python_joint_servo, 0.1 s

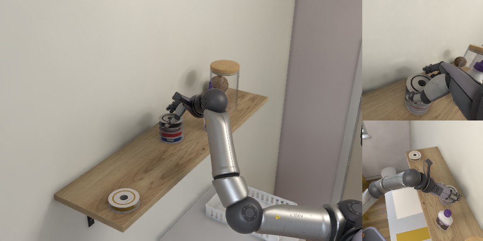R joints 96 -9 -134 84 -70 80 -149, 543 -442 66, 65 -11 -75, 1 -99 14, 74, tips 18 4 105, 18 90 104, 3 91 105, -12 79 104. Torso joints 793. Camera 467 698 663, 3 -88 -47, -100 -3 -1
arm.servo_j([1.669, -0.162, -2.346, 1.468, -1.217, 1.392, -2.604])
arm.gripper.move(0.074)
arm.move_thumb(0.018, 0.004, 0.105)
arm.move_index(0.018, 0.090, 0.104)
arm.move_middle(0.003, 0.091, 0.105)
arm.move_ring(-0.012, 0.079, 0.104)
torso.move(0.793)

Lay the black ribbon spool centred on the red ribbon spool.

arm.servo_j([1.627, -0.180, -2.363, 1.507, -1.218, 1.365, -2.640])
arm.gripper.move(0.059)
arm.move_thumb(0.015, 0.014, 0.104)
arm.move_ring(-0.010, 0.070, 0.104)
